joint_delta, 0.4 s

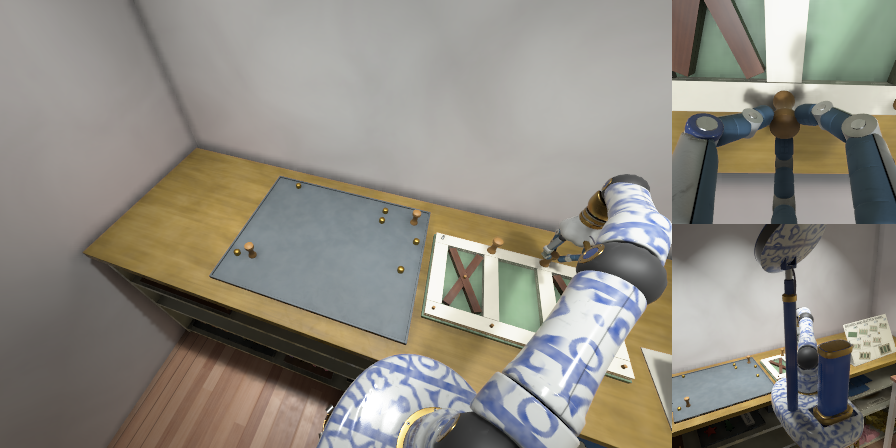R joints 30 70 15 38 -14 74 -83, 643 -275 85, -1 1 -100, 47 88 1, 22, tips 0 -19 145, 17 9 145, -16 9 145. Torso joints 574. Base. Camera 13 176 773, 60 21 -78, 33 -94 0

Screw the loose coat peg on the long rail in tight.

R475492419509579487999485t500512495i483491491m516490491 B500500500
